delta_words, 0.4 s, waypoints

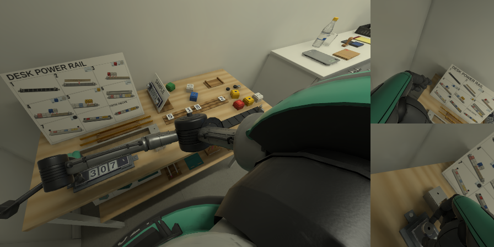R -369 499 157, 0 100 1, -79 -1 61, 15, tips 15 27 124, 15 68 125, 7 45 70, -10 42 62, -22 41 56. L -477 52 36, 42 57 70, 91 -25 -34, 96, tips 15 12 123, 21 -106 124, 4 -106 125, -13 -107 122, -28 -104 102. Base. Head -34 49. Camera 538, 2 78 63, 100 -2 0

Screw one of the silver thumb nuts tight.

R right 0 tipaway 0 close 10t485508500i515493500m500500499r500500499l500500500 B500500500
